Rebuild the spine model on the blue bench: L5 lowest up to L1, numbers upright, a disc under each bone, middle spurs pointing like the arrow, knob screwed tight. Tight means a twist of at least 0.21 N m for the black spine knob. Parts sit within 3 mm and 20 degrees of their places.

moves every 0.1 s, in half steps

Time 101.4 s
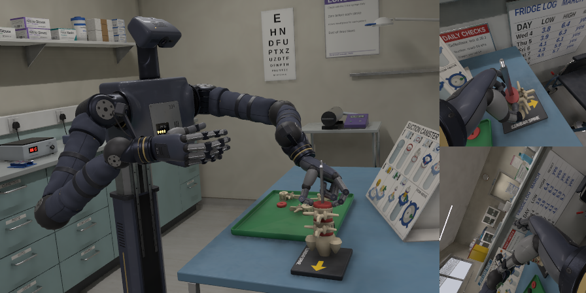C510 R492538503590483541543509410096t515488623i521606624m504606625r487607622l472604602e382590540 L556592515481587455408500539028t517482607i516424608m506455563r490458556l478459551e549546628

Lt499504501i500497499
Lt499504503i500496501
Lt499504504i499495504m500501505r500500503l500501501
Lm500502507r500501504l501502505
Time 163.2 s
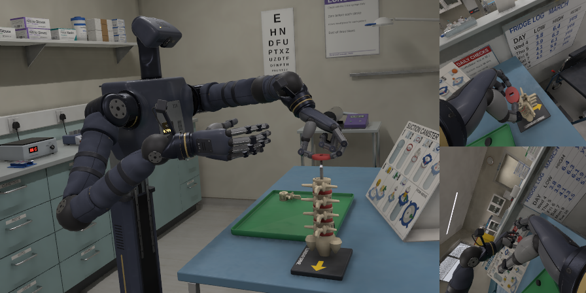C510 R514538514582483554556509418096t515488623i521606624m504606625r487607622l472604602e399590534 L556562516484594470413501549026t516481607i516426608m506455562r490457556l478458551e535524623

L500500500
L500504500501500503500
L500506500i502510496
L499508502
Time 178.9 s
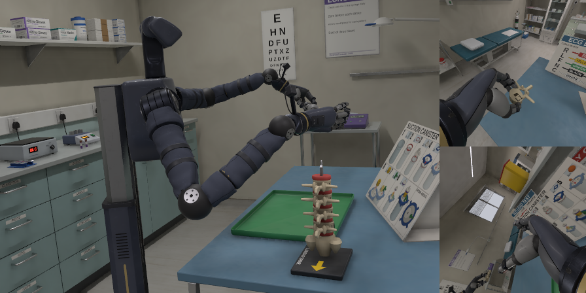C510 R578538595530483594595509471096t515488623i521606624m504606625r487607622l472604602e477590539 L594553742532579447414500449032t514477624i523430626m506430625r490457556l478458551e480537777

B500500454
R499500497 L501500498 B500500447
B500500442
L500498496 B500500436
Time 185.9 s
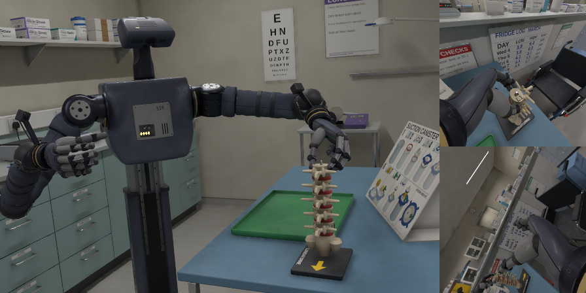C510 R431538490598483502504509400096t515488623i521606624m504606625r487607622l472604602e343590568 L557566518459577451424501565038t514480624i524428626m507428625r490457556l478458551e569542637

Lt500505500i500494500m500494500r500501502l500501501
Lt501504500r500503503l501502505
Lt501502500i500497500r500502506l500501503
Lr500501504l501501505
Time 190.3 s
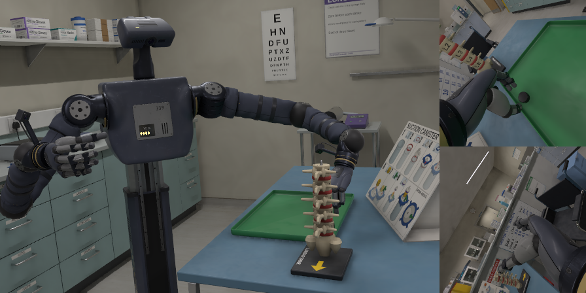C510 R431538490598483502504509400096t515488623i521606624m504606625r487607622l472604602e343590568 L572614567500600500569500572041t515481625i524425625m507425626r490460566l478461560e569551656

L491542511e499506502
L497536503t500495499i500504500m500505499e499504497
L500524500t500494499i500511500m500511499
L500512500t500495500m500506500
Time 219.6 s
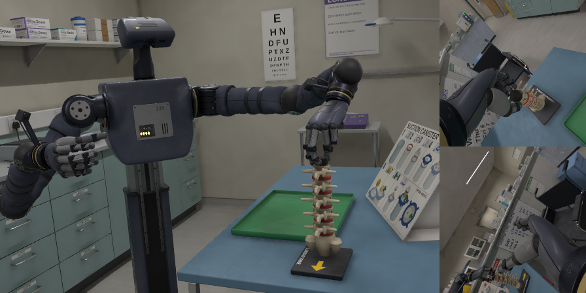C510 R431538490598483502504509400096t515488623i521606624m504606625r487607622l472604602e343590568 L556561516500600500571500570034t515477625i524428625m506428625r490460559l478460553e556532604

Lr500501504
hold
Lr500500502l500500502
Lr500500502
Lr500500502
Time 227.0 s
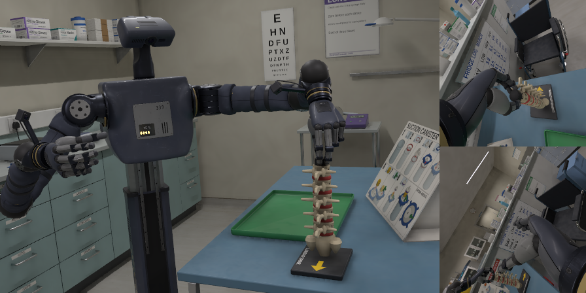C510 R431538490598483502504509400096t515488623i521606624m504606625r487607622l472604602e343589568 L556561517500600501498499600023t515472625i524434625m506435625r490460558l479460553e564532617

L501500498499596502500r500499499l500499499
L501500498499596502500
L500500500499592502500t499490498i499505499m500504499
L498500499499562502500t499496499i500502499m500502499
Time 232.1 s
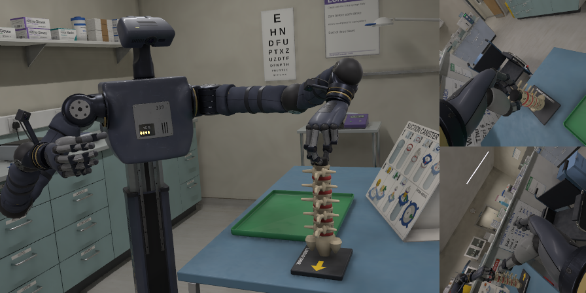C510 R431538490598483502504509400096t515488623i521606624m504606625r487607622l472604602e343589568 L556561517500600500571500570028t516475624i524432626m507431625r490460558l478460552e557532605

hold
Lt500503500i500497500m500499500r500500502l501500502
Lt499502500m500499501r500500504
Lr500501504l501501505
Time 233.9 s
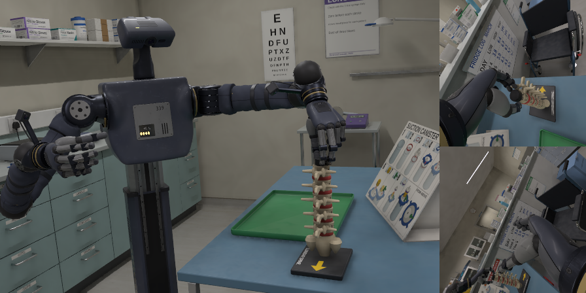C510 R431538490598483502504509400096t515488623i521606624m504606625r487607622l472604602e343590568 L556561517500600500472500596035t515478625i524428626m507429626r490460566l478461560e564529617

L500498500499402502500
L500498500500400500500
L498500499500400500500t500495500i500506500m500506500
L498500499502400501500e451486428
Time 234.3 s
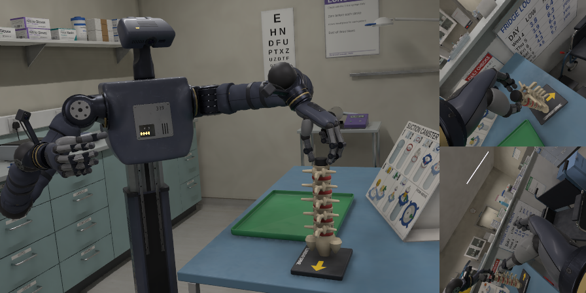C510 R431538490598483502504509400096t515488623i521606624m504606625r487607622l472604602e343590568 L556561517500600500421500561034t515478625i524429626m507429626r490460566l478461560e558526607

L500500500503416499500t500495500i500506500m500506500
L499500502503452499500t500499500i500502500m500501500
Lt501495499i499502499m500502499r500500499l501500499
Lt501491498i499504499m499505498r500500497l501500497
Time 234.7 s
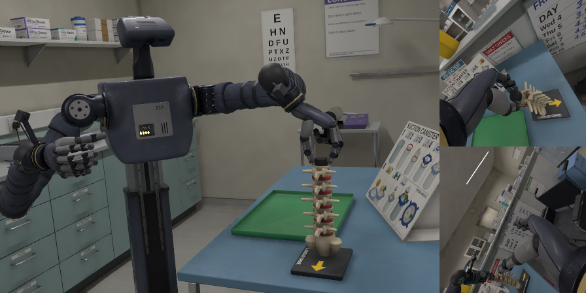C510 R430538490598483502504509400096t515488623i521606624m504606625r487607622l472604602e343589568 L556561516500600500401500517026t515474625i524434626m507433626r490460566l479461560e552524599

L499500502500516500500t501488497i499505498m499506497
L500500500500552500500t501489497r500500497l501500497
L502500501500584500500t501489497i499507498m500506498r500500497l501500497e545502562
L502500501500598500500
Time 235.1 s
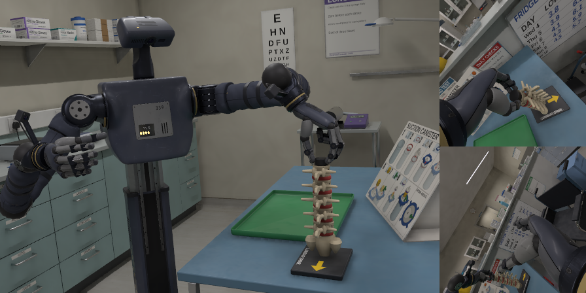C510 R430538490598483502504509400096t515488623i521606624m504606625r487607622l472604602e343590568 L556561516500600500413500549023t516473624i523435625m506435625r490460562l479461556e557525606

L502498501500598500500r500500497l500500498
L500500500499598502500t499489498r500500497l500500498
L500500500499598502500
L500500500499596502500t498488497r500499498l500499498e512512527
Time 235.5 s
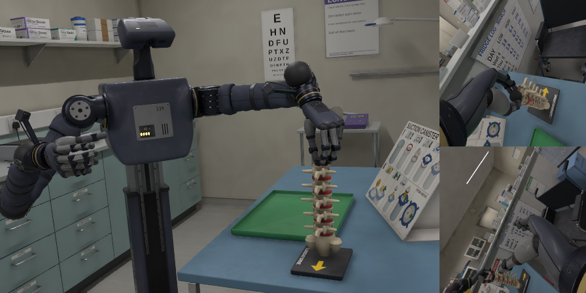C510 R431538490598483502504509400096t515488623i521606624m504606625r487607622l472604602e343590568 L556561516500600501459499591023t516473624i523435625m506435625r491460559l479461553e564529617

L502500501499594502500
L502500501500594500500
L502500501500594500500t499489497r499499499l500499499
L503500499501596503500
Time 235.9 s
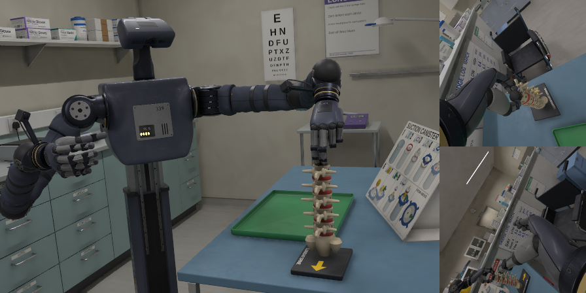C510 R430538490598483502504509400096t515488623i521606624m504606625r487607622l472604602e343590568 L556561517501600501536499593023t516473624i524435625m506435625r490459557l479460552e563531614

L501502498501590503500t499492498i500504499m500504499
L500500500499556502500t499498500i500501500m500501500r501500500
L500500500t500501500i500499500m500499500r501501501l500501501
Lt500502500i500498500m500497500
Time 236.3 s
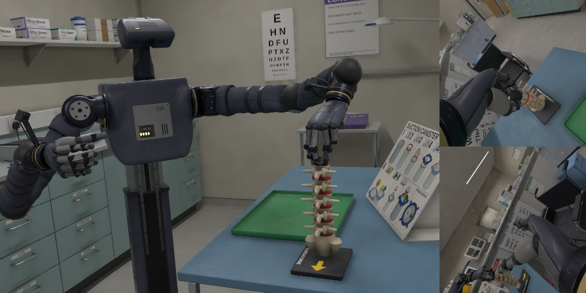C510 R430538490598483502504509400096t515488623i521606624m504606625r487607622l472604602e343590568 L556561516500600500571500571025t516474625i524434625m506434626r491459557l478459551e557531605

Lt499503500i500497500m500496500
Lt499504500i500495500m500495500
Lr499500503l500500502
Lr499501504l501501505
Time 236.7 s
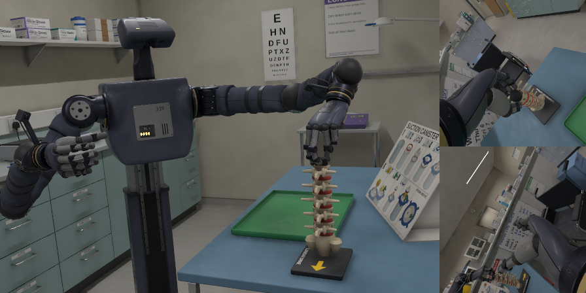C510 R431538490598483502504509400096t515488623i521606624m504606625r487607622l472604602e343590568 L556561516500600500571500571034t515478625i524429625m506429625r491460558l478460553e557531605

hold
Lr500499504l500500503
Lr500499504l500500503
Ll500500502
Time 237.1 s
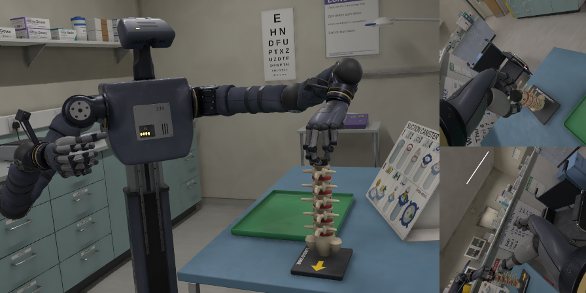C510 R431538490598483502504509400096t515488623i521606624m504606625r487607622l472604602e343590568 L556561516500600500571500571035t515479625i524428625m506428625r490460564l478461558e557531605

Lt500499500r500500502
Ll500500501
Lr500500501
L500500500500492500500
L500500500500456500500
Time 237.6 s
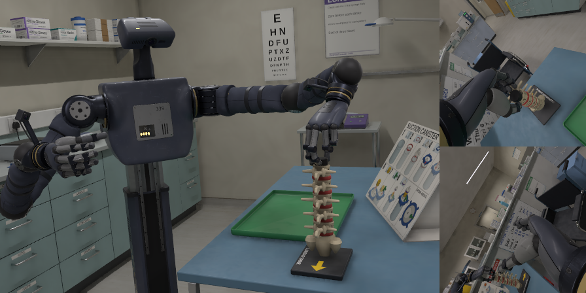C510 R431538490598483502504509400096t515488623i521606624m504606625r487607622l472604602e343590568 L556561516500600500569500572035t515478625i524428625m506428625r490460566l478461560e557531605

L502500501500420500500e540500566
L500498504500406500500
L498496504498406499500
L498498499497408501500
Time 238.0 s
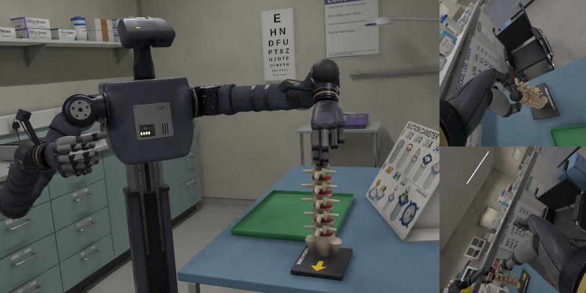C510 R431538491598483502504509400096t515488623i521606624m504606625r487607622l472604602e343590568 L556561517500600501513499599035t515478625i524428625m506428625r490460566l478461560e564530617

L497498497499406502500
L498500499500404500500
L498500499500402500500e483476466
L500500500500402500500
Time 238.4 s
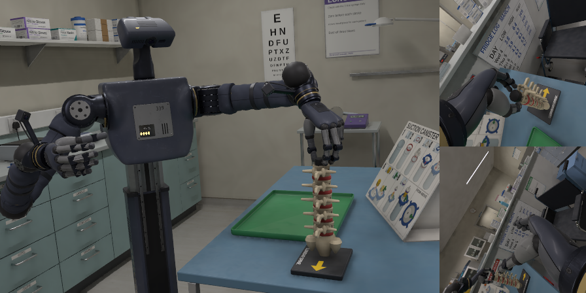C510 R431538490598483502504509400096t515488623i521606624m504606625r487607622l472604602e343590568 L556561517499600500446499584035t515478625i524428625m506428625r490460566l478461560e563526615

L498498499500402500500t500496500i500504500m500504500
L498500499500400500500t500494500i500505500m500505500
L498500499503404499500i500505500m500505500e447482428
L500500500503438499500t500498500i500505500m500505500
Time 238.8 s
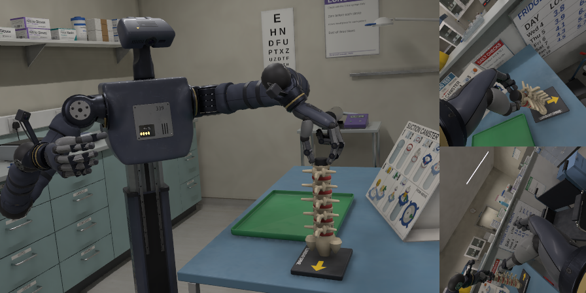C510 R431538490598483502504509400096t515488623i521606624m504606625r487607622l472604602e343590568 L556561516500600499404500528026t515474625i524433625m506433626r490460566l478461560e554523602

L500498500503476499500t500496499i499501499m500501499r500500499
L501500503502494501500t501492498i499502499m500503498r500500497l501500498
L500500504502504501500t501488497i499503499m500504498
L499500502500536500500r500500497l501499497
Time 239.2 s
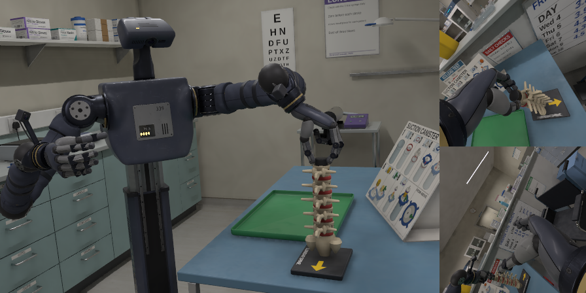C510 R431538490598483502504509400096t515488623i521606624m504606625r487607622l472604602e343590568 L556561516500600500402500519024t515473624i524434625m506433625r490460564l479461558e552523599

L500498500500574500500t500489497i499505499m500506498r500500497l501500497
L502498501499594502500r500500497
L502500501499598502500r500500497l500500498
L502500501500598500500i500505499r500500497l500500498e534510561
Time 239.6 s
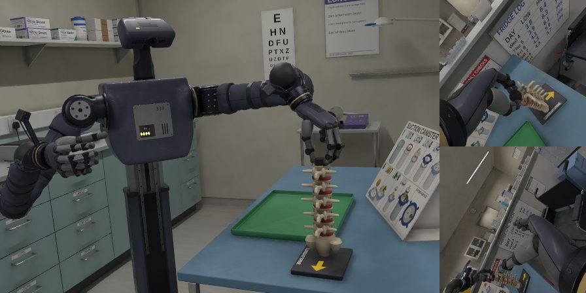C510 R431538490598483502504509400096t515488623i521606624m504606625r487607622l472604602e343590568 L556561517500600500425499566023t516473624i523434625m506434625r490460561l479461555e561526611

L500498500500598500500
L500498500499598502500m500505499r500499497l500499498
L500500500499596502500
L501500498499594502500
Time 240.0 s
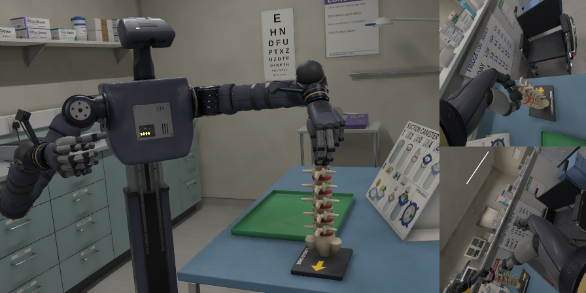C510 R431538490598483502504509400096t515488623i521606624m504606625r487607622l472604602e343590568 L556561517500600501496499600023t516473624i524434625m506434625r490459557l479460553e564529618

L501500498500594500500t499489497m500505498r499499499l500499499
L501500498500594500500
L501500498499596502500t498490498
L498500499499570502500t499495499i500502499m500502499
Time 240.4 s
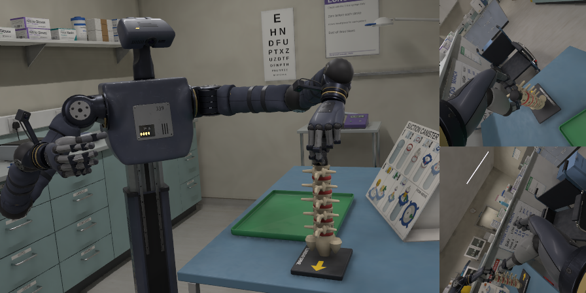C510 R431538490598483502504509400096t515488623i521606624m504606625r487607622l472604602e343590568 L556561517500600500553499585023t516473624i524435625m506434625r490458557l478459552e559531608

L498500499500532500500t500501500i500499500m500499500r501500500l500501501
Lt500501500i500498500m500498500
Lt500502499i500497500m500497500
L500502500502500501500t499503500i500496500m500496500
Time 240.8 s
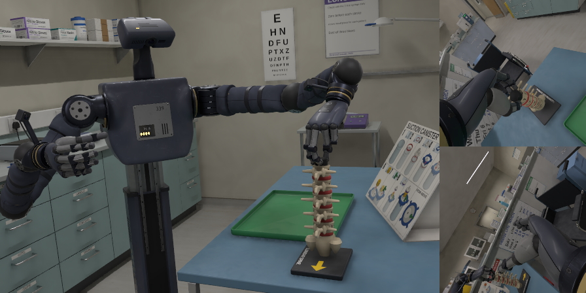C510 R431538490598483502504509400096t515488623i521606624m504606625r487607622l472604602e343590568 L556561516500600500571500570028t517475624i524433625m506433625r491458557l478460552e557531605

Lm500496500
Li500497500r500501502l501500501
L499500502r500503503
Lm500499500r499501506l501502503
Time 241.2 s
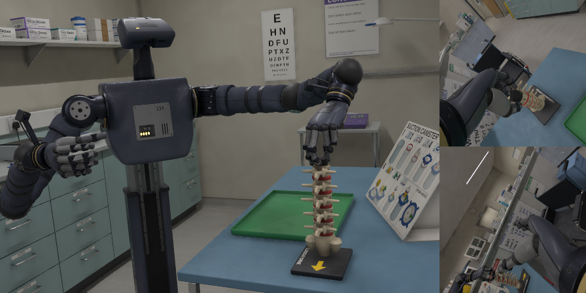C510 R431538490598483502504509400096t515488623i521606624m504606625r487607622l472604602e343590568 L556561516500600500571500570034t516478624i524429625m506429625r491460558l479460553e557531604

Lr499500504l500501505
Lt499500500r500500503
Lr500500502
L500500500500498500500r500500502l500500502
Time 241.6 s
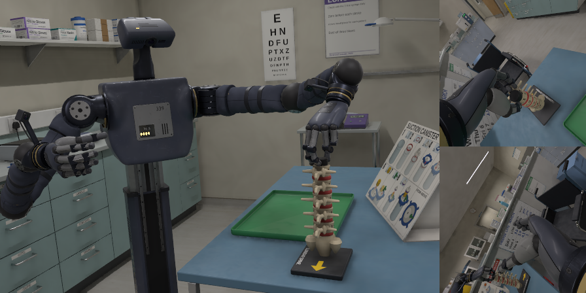C510 R431538490598483502504509400096t515488623i521606624m504606625r487607622l472604602e343590568 L556561516500600500571500570035t515478625i524429625m506428625r490460563l478461558e557531604

L500498500500470500500r500500502e519498531
L500498500500432500500r500500502
L501498503498410499500
L498498504498406499500l501500500
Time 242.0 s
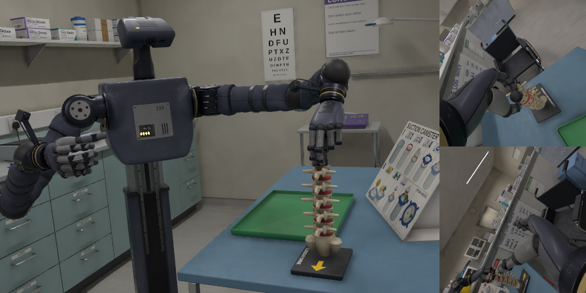C510 R431538490598483502504509400096t515488623i521606624m504606625r487607622l472604602e343590568 L556561516500600501537499593035t515478625i524429625m506428625r490460565l478461559e562531614

L497498501499406502500
L496498498499406502500e505476513
L499500497500404500500
L499498497500404500500
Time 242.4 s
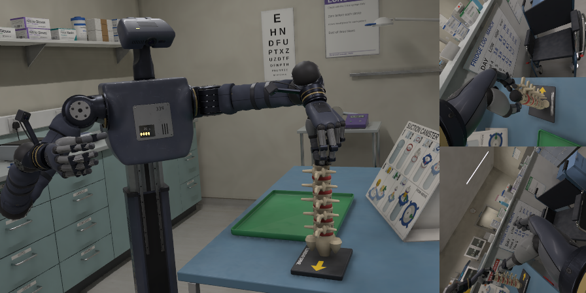C510 R431538490598483502504509400096t515488623i521606624m504606625r487607622l472604602e343590568 L556561517500600501469499595035t515478625i524429625m506428625r490460566l479461559e564527618

L498498499500402500500
L500498500500400500500e468480444
L500498500500400500500t500495500i500504500m500505500
L500500500500400500500
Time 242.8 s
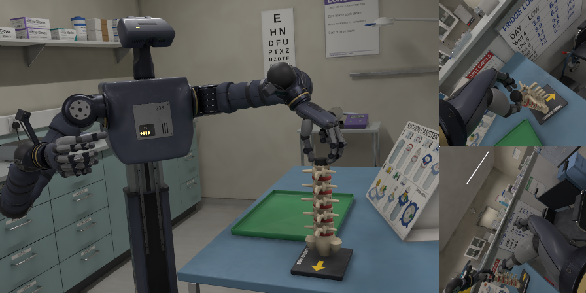C510 R431538490598483502504509400096t515488623i521606624m504606625r487607622l472604602e343589568 L556560516499600499414500550033t515477625i524429625m506429625r490460566l479461559e558523607

L497502501503422499500t500495500i500504500
L497502501503462499500t501500500i500504500m500505500
Lt500501500i500504500m500500501
L501502503502498501500t500496499i499501500m500502499
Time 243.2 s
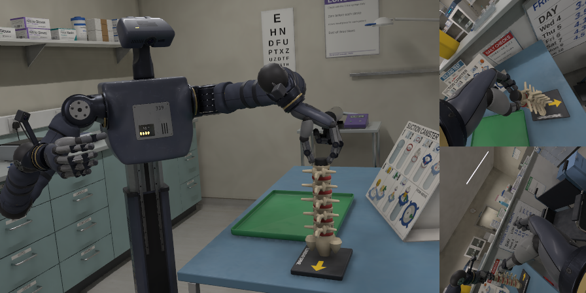C510 R431538490598483502504509400096t515488623i521606624m504606625r487607622l472604602e343590568 L556561516501600499402501517026t515475625i524434625m506433626r490460566l479461559e552523599

L499500502502520501500t501491498i499502499m500503498r500499498l500500498e510494516
L500500500502560501500r500500497
L500500500500588500500t500494499l501500497
L502500501499598502500t500493498i500503499r500500497
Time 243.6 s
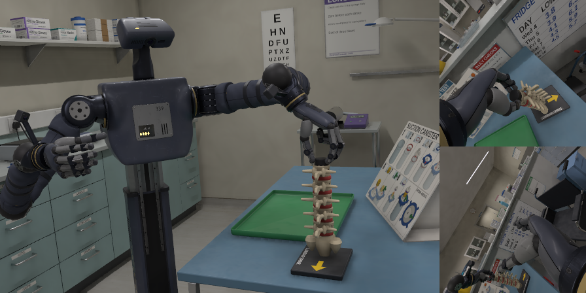C510 R430538490598483502504509400096t515488623i521606624m504606625r487607622l472604602e343590568 L556561516500600501410500544024t516473624i524434625m506433625r490460563l479461558e558523607

L502500501499598502500t500492498m500503499r500500497l501500498e537512563
L500500500500598500500t499491498i499504499m500504499r500500497l500500498
L500500500500598500500t499490498r500500497l500500498
L501500498499596502500l500500498
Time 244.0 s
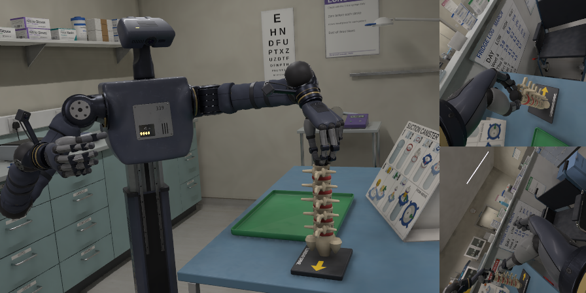C510 R431538490598483502504509400096t515488623i521606624m504606625r487607622l472604602e343590568 L556561517501600501471499596024t515472624i523434625m506433625r490460560l479461554e564527617

L503500499499594502500i500505499m500505498r500499498l500499498
L501500498499594502500t500489497r500499498l500499498
L501500498499594502500
L501500498499596502500
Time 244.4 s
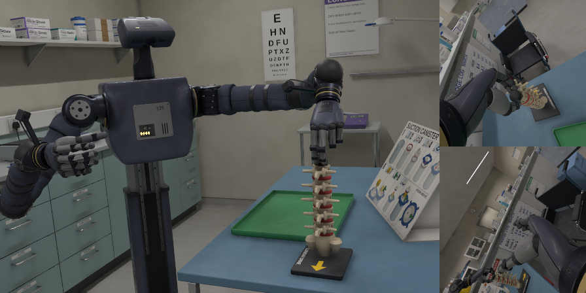C510 R431538490598483502504509400096t515488623i521606624m504606625r487607622l472604602e343590568 L556561517500600501531499595023t516473624i524434625m506434625r491459558l479460552e562531614

L498500499499584502500t499493498i499503499m500502499
L498500499500548500500t499499500i500501500m500501500e473488457
L498500499t499501500i500499500m500499500
Lt499502500i500497500m500497500
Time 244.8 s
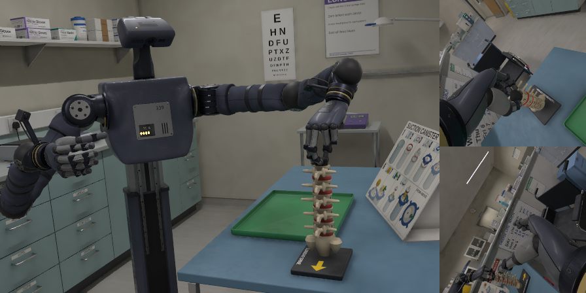C510 R431538490598483502504509400096t515488623i521606624m504606625r487607622l472604602e343589568 L556561516500600500571500570025t517474624i524434625m507434625r491459557l479460552e557530605

Lt499503500i500496500m500496500
Lm500496500
Lt500502500m500498500r500500501l500500501
Li500499500m500499500r500502503l500501503
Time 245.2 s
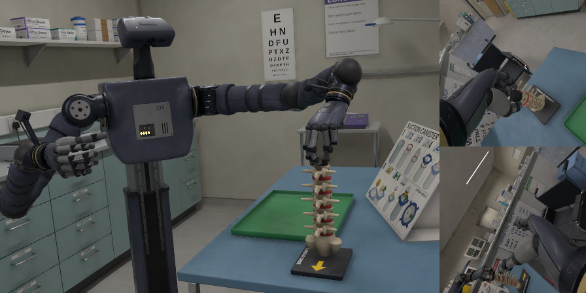C510 R431538490598483502504509400096t515488623i521606624m504606625r487607622l472604602e343590568 L556561516500600500571500571032t516477624i524430625m507430625r491459557l479460552e557530605

Lt500501500i500499500m500499500r500501506
Lr500500504l500501505
Lt499501500i500499500r500500503
Lm500499501r500500502l500500503
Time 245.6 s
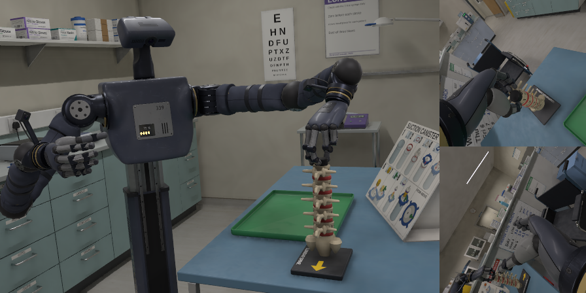C510 R431538490598483502504509400096t515488623i521606624m504606625r487607622l472604602e343590568 L556561516500600500571500571034t516478624i524429625m507429625r491460563l478461557e557530605

hold
L500500500500484500500r499500502l501500502
L500500500500448500500
L501500503500416500500r500499501
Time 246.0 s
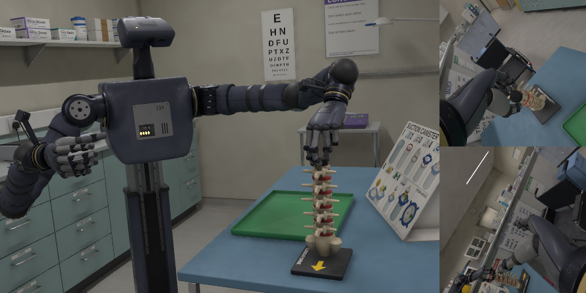C510 R431538490598483502504509400096t515488623i521606624m504606625r487607622l472604602e343590568 L556561516501600501558499582035t515478624i524429625m507428626r490461565l479461559e560530609

L501498503499406502500r500499501
L499498502499406502500e519478541
L498498499500406500500
L496498498500406500500
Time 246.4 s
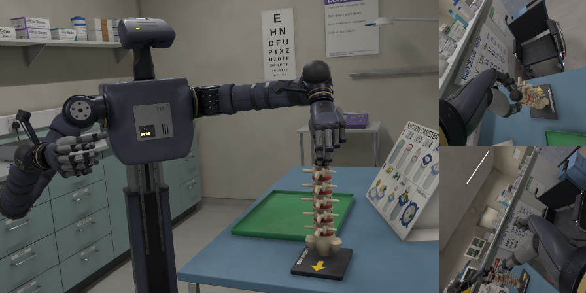C510 R431538490598483502504509400096t515488623i521606624m504606625r487607622l472604602e343590567 L556561517500600501501499600035t515478624i524429625m507428626r490460566l479461560e564527618

L496498498500404500500
L500500500500402500500
L500500500500402500500
L498500499500402500500t500495500i500504500m500506500e463480437
